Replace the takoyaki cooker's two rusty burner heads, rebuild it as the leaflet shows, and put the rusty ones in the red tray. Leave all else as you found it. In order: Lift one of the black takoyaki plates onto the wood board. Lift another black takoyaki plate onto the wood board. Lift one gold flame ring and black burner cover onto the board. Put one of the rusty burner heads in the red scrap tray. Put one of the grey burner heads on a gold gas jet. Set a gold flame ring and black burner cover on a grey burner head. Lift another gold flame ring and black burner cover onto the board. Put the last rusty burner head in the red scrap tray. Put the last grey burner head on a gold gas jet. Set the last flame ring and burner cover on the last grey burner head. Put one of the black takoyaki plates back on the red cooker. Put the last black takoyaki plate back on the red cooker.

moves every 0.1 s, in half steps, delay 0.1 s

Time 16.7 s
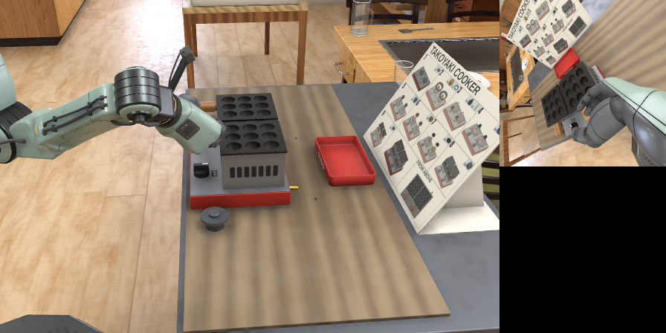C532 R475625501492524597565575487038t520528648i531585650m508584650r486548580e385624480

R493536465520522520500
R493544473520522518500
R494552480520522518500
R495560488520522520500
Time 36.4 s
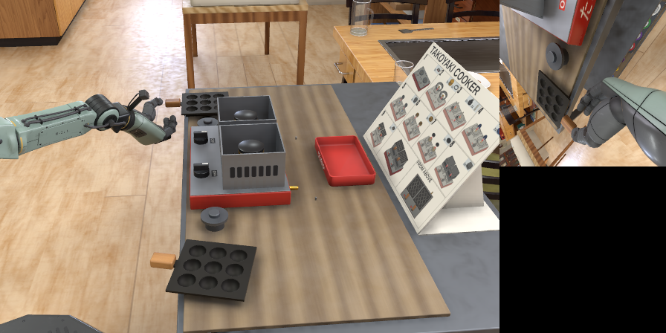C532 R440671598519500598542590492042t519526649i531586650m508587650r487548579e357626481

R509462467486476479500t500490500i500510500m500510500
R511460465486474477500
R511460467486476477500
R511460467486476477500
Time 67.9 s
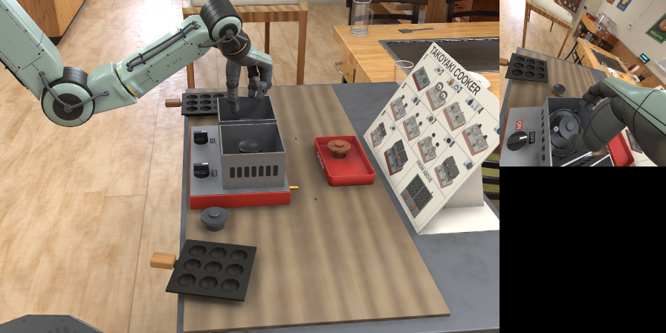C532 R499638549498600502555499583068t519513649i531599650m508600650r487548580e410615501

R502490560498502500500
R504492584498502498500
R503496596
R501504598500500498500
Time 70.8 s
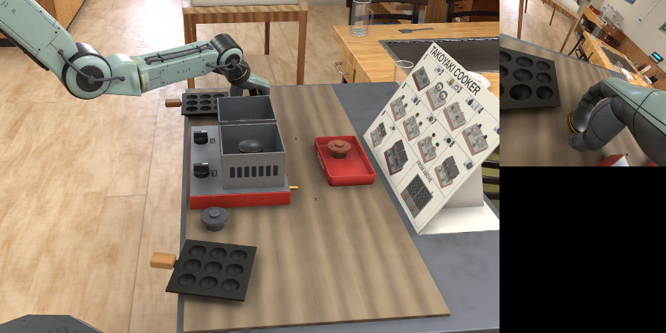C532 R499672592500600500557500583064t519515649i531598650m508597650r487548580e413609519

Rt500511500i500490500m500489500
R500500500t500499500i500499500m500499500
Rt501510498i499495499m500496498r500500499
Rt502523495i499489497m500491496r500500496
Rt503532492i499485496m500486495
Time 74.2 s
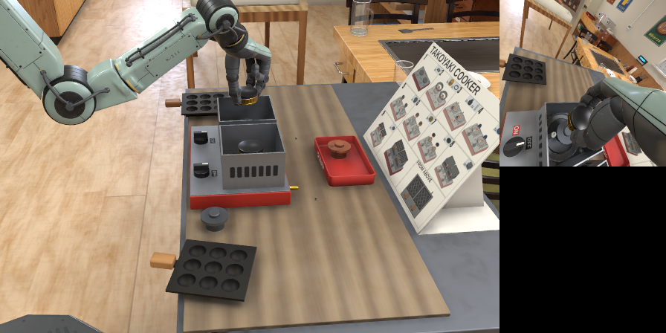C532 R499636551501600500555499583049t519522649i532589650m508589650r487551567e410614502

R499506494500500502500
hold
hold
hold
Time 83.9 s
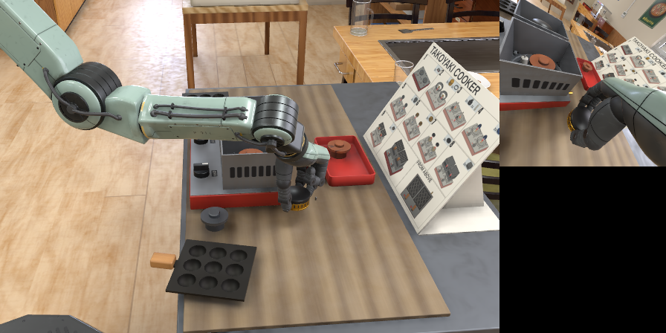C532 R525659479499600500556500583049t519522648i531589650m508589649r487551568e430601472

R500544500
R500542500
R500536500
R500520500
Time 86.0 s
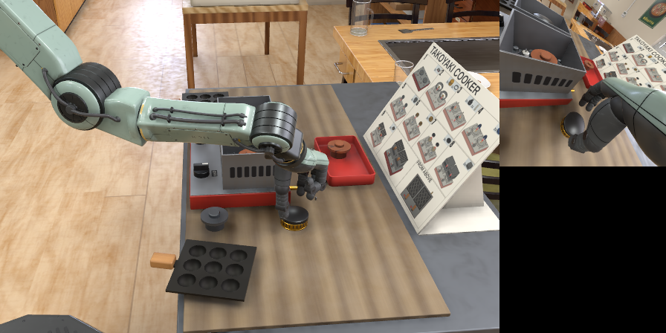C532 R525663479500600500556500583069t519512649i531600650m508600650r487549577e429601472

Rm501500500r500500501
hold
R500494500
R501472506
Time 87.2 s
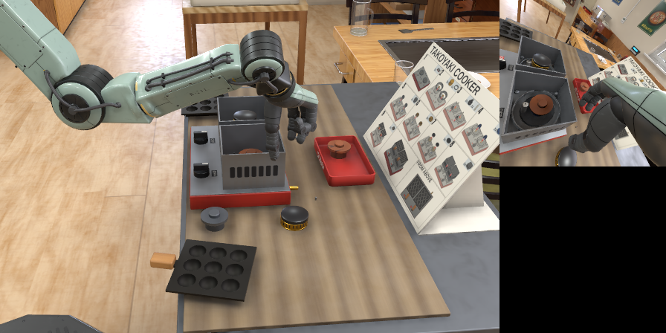C532 R520639497500600500556500583068t519513649i531599650m509599650r487548580e424606481

R429494557
R446508541500498502500
R468518523
R485516509
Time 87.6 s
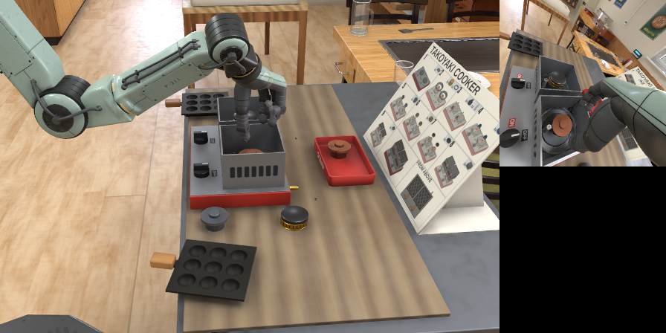C532 R504636510501600499556500583068t519513649i531599650m509599650r487548580e413614487

R494508503
hold
hold
hold
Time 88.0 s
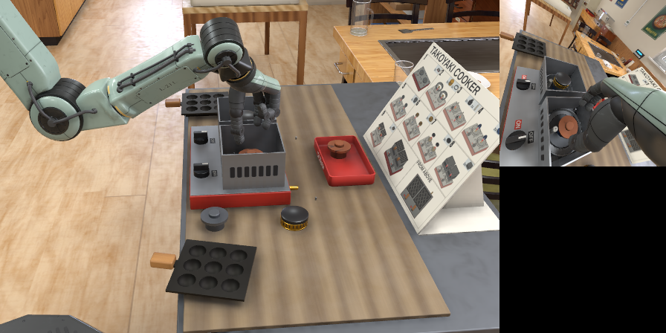C532 R502638512500600500555500583068t519513649i531599650m509599650r487548580e411615487

R500522502500502500500
R500546502500506500500
R500554502
R500550502502502498500
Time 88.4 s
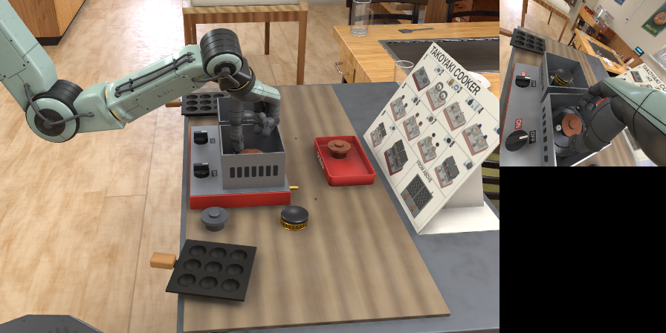C532 R502645512499600500557501582068t519513649i531599650m509599650r487548580e409616487

R500546502
R500540500
R500522500
hold
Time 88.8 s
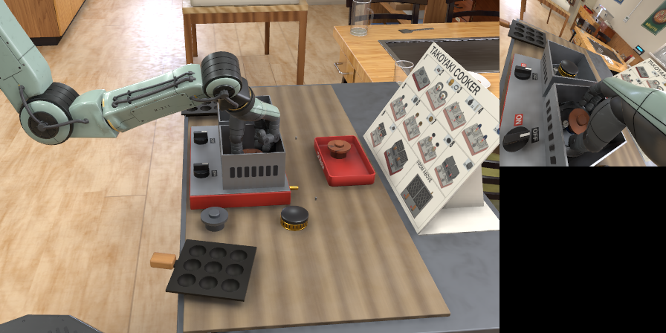C532 R502653512500600500558500582068t519513649i531599650m509599650r487548580e406618487

hold
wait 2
Rt500504500i500496500m500497500
Rt500507500i500493500m500493500
Rt500510500i500490500m500490500
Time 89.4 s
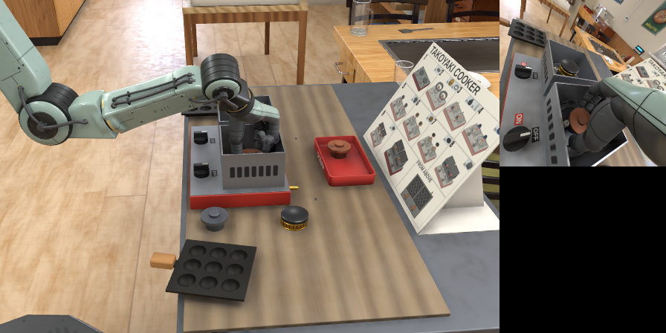C532 R502654512500600500558499582066t519513649i531599650m509599650r487548580e405618487

Rt500511500i500490500m500489500
Rt500497500i500490500m500489500
Rt501510498i499496499m499496498r500500499
Rt502524495i499493498m499493497r500500496
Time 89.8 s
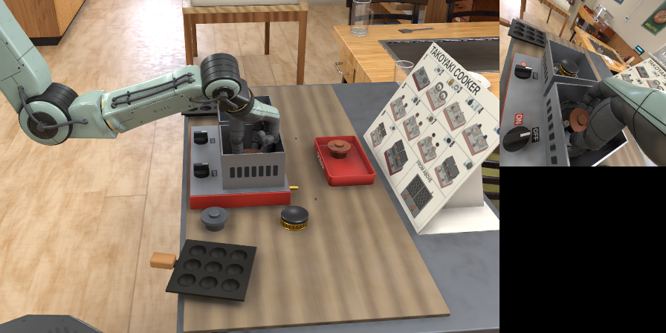C532 R502654512500600500558499582053t519516649i531587650m509587651r487548580e405618487

Rt503537492i498491498m499491496
Rt502532493i498487497m500488496r500500496
Rt502532493i498483497m500484496r500500497
Rm500483495r500500497
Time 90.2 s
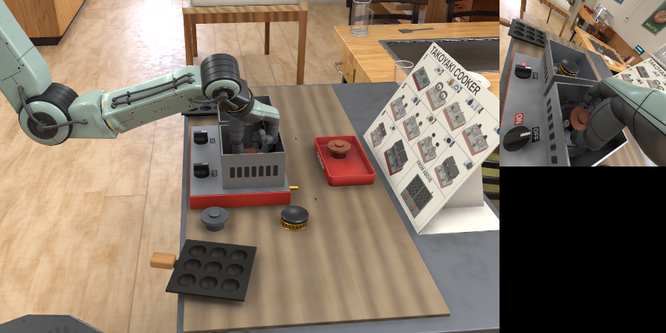C532 R502654512500600500558499582050t520522648i531590650m508590650r487548575e405618487

R500500500r500500497
Rt502532492r500501497
R500490500
R500470500r500501497
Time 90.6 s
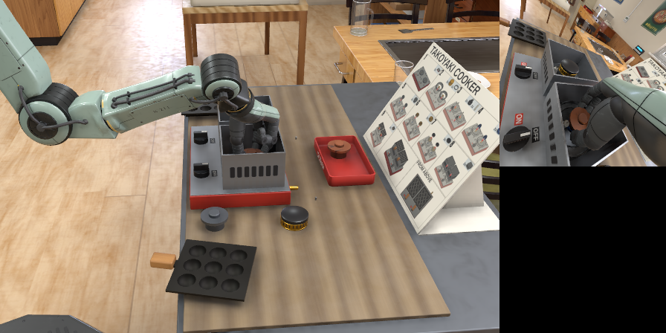C532 R502654512500600500558499582049t520522649i531590650m508590650r487549571e405618487

R500448500
R500432500
R500428500t501532492r500502499
R500434500
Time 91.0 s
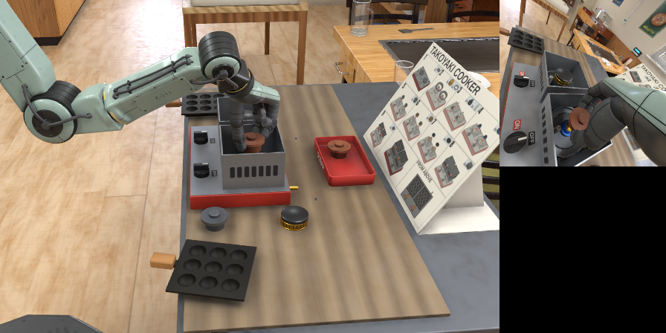C532 R502642512501600500558499582049t520522649i531590650m508590650r487550569e408617487

R500452500
R500478500
hold
hold
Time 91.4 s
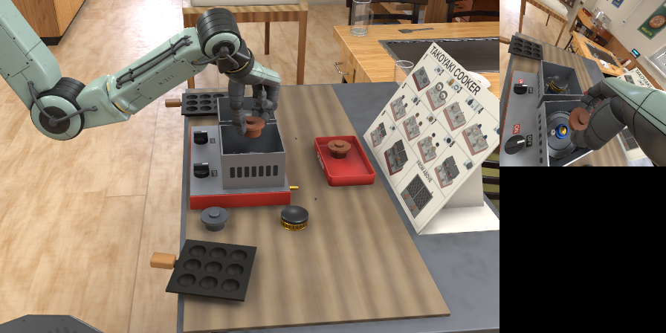C532 R502634512501600500558499582049t519522649i531590650m508590650r487552568e411615487

R527490505500510500500
R553484513500522500500
R574490517500528498500
R584502520502534498500
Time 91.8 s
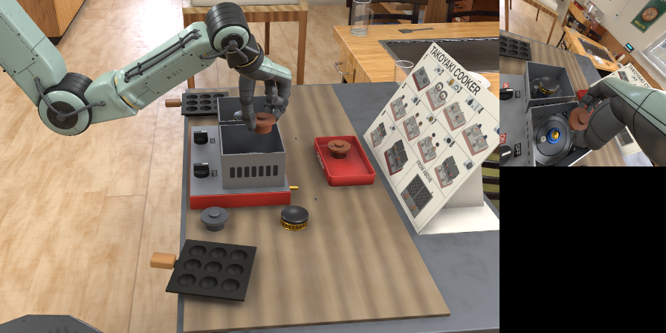C532 R510632514500600500566499575049t519522649i531590650m508590650r487552568e415613488

R586516522502536496500
R586528522501536494500
R582542520501536494500
R580552520499538494500
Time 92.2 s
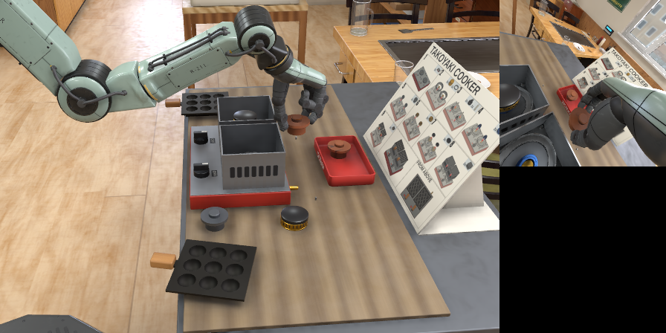C532 R529637519502600502584498554049t519522648i531590650m508590650r487552568e423607492

R578558519499538494500
R576558519501534494500
R566550516501530494500
R556542515499526494500
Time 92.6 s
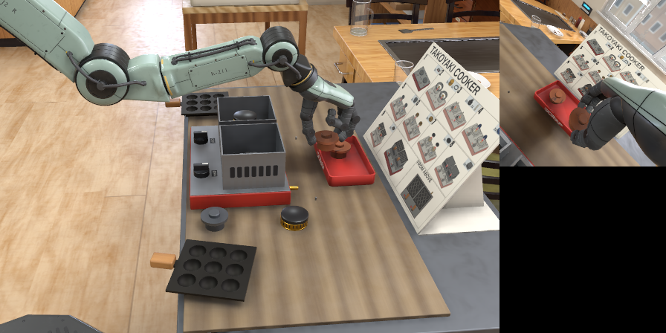C532 R547649523503600502595496530049t519522648i531590650m508590650r487552568e431601497

R551540513499524494500
R541540510499520494500
R529540507500514496500
R523542506500510496500
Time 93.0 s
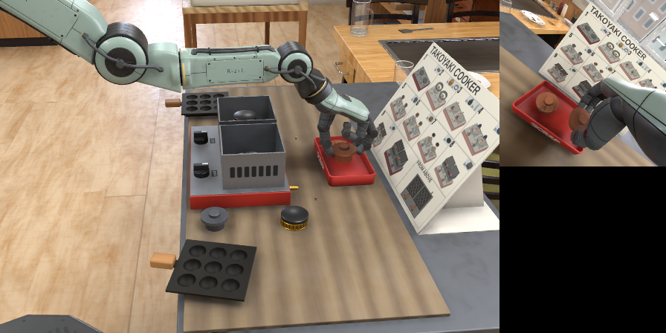C532 R556657525505600501599495515049t519522648i531589650m508590650r487552568e440592501

R515542505500508496500
R504540502
R500528502
R500510500
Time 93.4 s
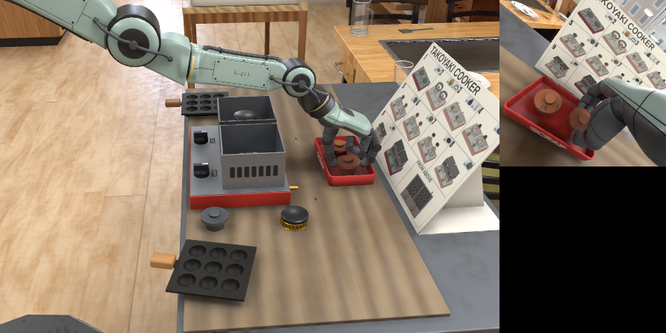C532 R560667526507600501599493510049t519522648i531589650m508590650r487552568e446584504

hold
hold
Rt502527494i498486497m500486496r500500499
Rt501512498i499494499m500494499
R500498500t500499500i500501500m500500501r500500501
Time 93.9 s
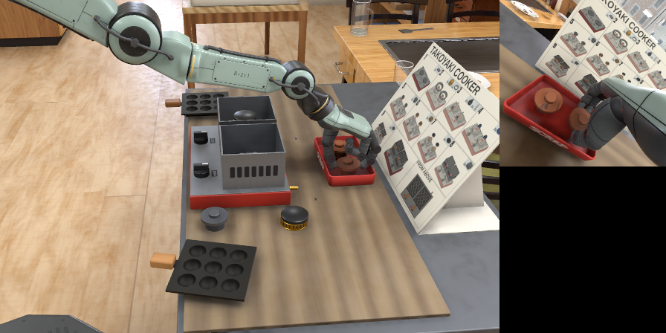C532 R560668526507600501599493510049t519522648i531589650m508590650r487552567e447583504

Rm500501500r500500501
Ri500501500
Rt500501500i500501500m500501499
Rt500499500i500502500m500502500
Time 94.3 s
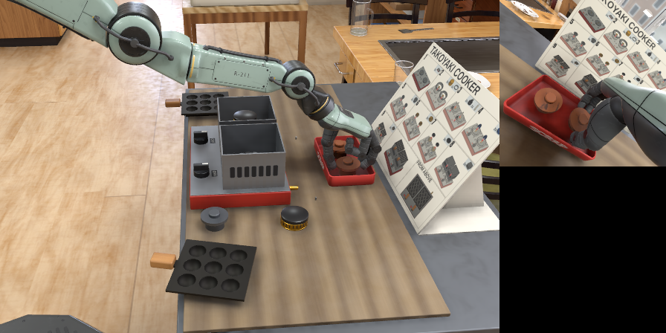C532 R560668526507600501599493510054t519519649i531591650m508592650r487552568e447583504

R500496500t500497500i500503500m500503500
R500486500
R498476500i500501500m500501500r500499503
R498470500t501500500m500499500r500498506
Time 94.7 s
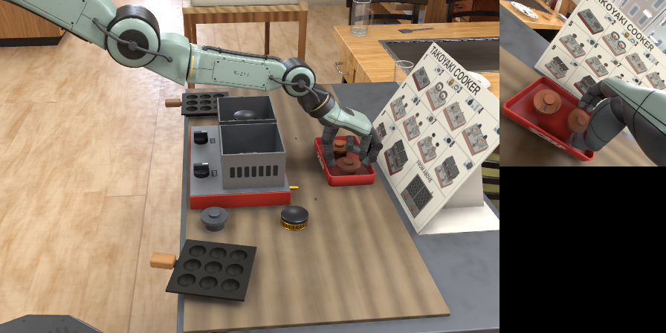C532 R560665526507600501599493510059t518517649i531594650m508595650r487552568e446584504

R500468500t501501500r500497508
R500480500t501502500r500499506
Rr500499505
hold
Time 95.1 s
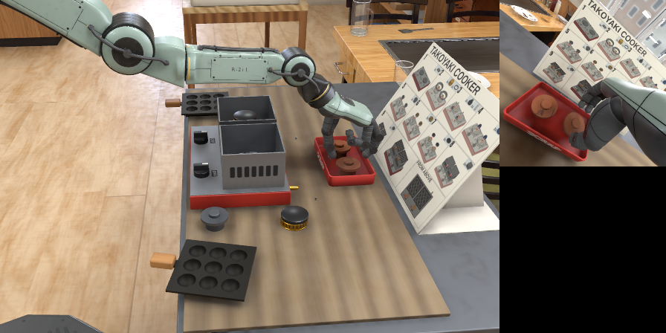C532 R559660526507600501599493510058t519518649i531594650m508594650r487549577e443588503

hold
R486496477500496502500t500498500i500502500m501502500r500500501
R469494451500494502500t500495500i500505500m501506500
R455496432500492502500
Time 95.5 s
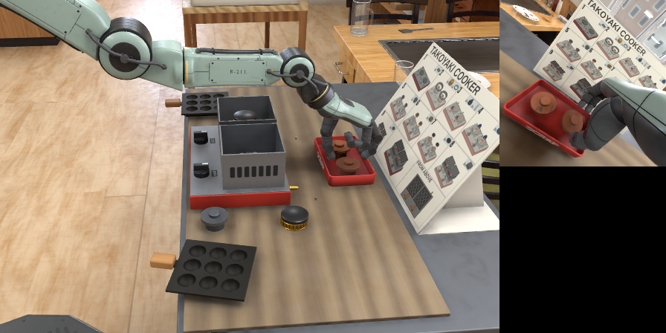C532 R557660522506600500599494511059t519517649i531595650m508595650r487548579e442590502

R448494421500490502500m500503500
R446494417500490502500
R446496419500490502500
R444496421500490504500
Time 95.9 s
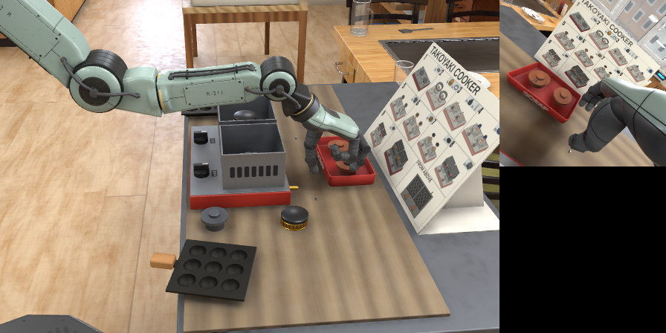C532 R546658505506600501598494518067t519513649i531599650m508599650r487548580e430603493

R440494421498490504500
R433494428498490504500
R426494437500490504500
R417494450500490504500
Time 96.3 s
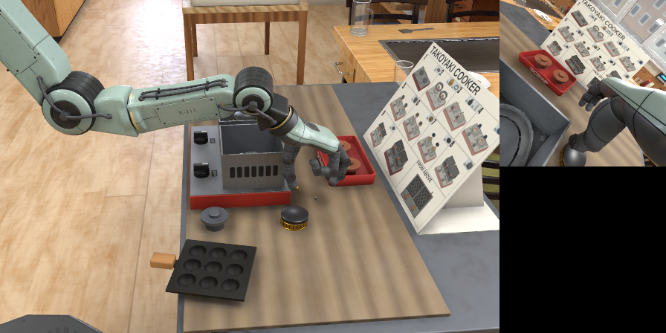C532 R535657491505600500597495525067t519513649i531599650m508599650r487548580e419611485

R412494458498488504500
R407496469498488504500
R405494477501490506500
R404494483501490506500
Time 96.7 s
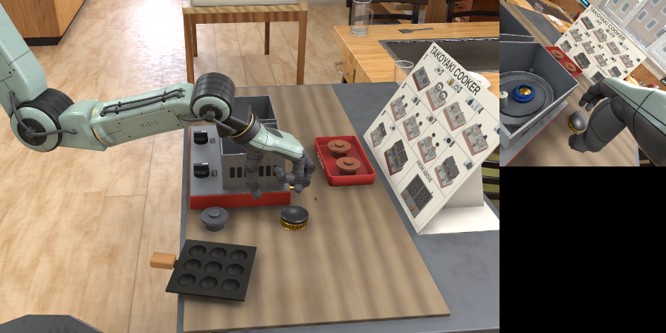C532 R515656481504600500594496533067t519513649i531599650m508599650r487548580e404618482

R404496483498490504500
R404496483498490504500
R410496484500490504500
R435508488500492504500
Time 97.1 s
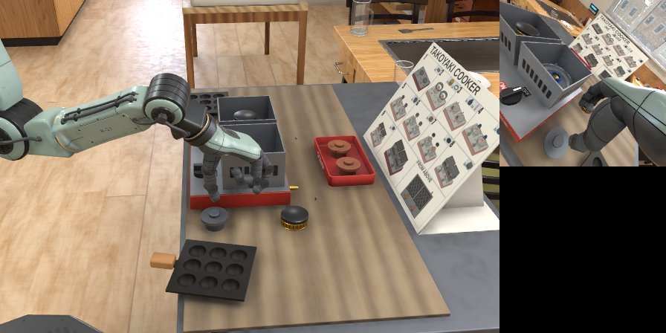C532 R494654477502600500592498540067t519513649i531599650m508599650r487548580e388623482

R461518494
R482514498500498504500
R494506501
R498502500
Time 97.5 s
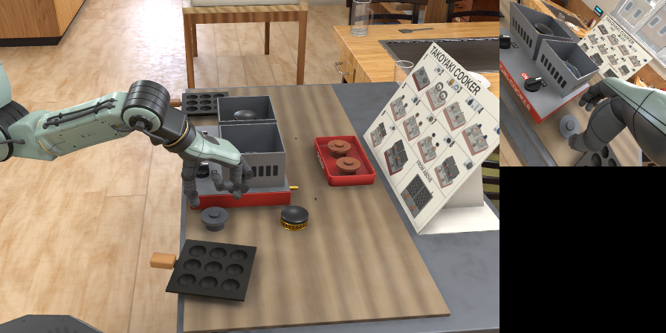C532 R484656475500600500590499543067t519513649i531599650m508599650r487548580e381625484

hold
hold
hold
R500516500
R498534500
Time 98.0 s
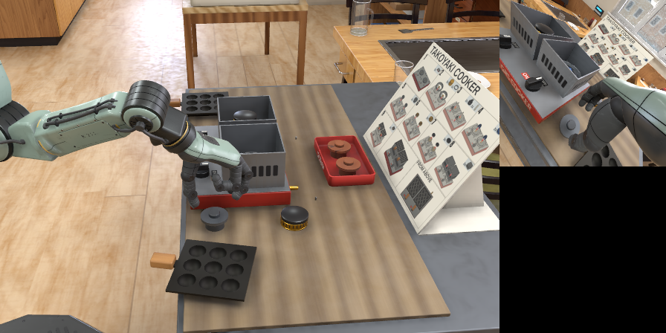C532 R484657475500600500590500543067t519513649i531599650m508599650r487548580e381625484

R496542502
R498540502
R498536500
R498530500
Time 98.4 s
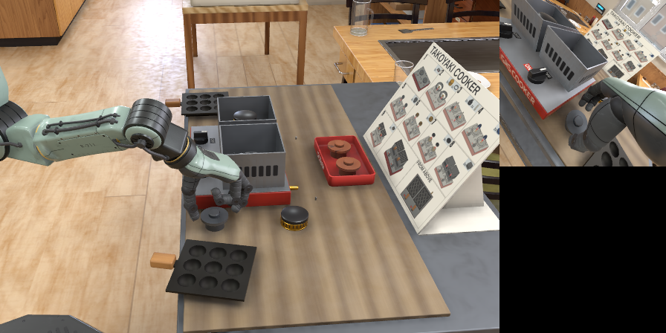C532 R483666476500600500590500543067t519513649i531599650m508599650r487548580e379625484

R500518500
hold
hold
hold
Rt500503500i499498500m500498500
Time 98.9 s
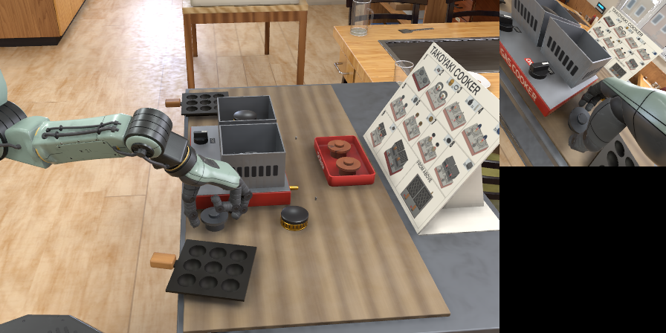C532 R483669476500600500590500543067t519513649i531599650m508599650r487548580e378625485

Rt500506500i499495500m500495500
Rt500509500i500491500m500491500
Rt500511500i500490500m500490500
Rt500498500i500489500m500489500
Rt500504499i500498499m500498499
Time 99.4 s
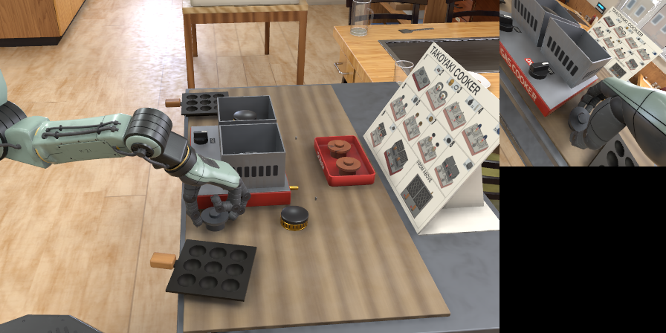C532 R483669476500600500590500543053t519520649i531592650m508592650r487548580e378625485

Rt502519497i499495499m499495498r500500497
Rt503534493i499492498m499492496r500500496
Rt503533493i498487498m499487496
Rt502532492i498482496m500483495r500500496
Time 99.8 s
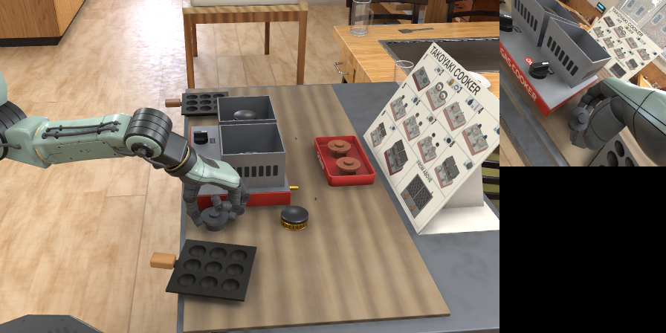C532 R483669476500600500590500543051t520522648i531591650m508591650r487548577e378625485

hold
Rr500500497
Rr500501497
R500496500
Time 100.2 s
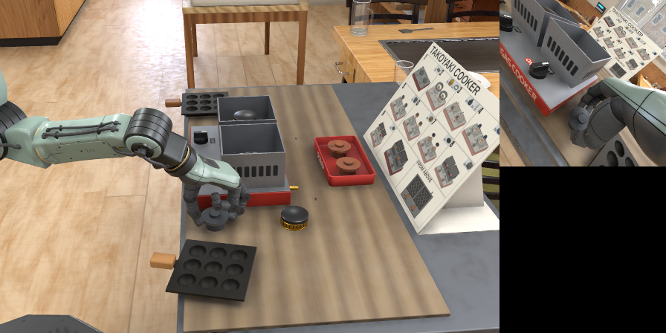C532 R483669476500600500590500543050t519522649i531590650m508591650r487548573e378625485

R500486500r500501497
R500472500
R500458500r500501498
R500450500
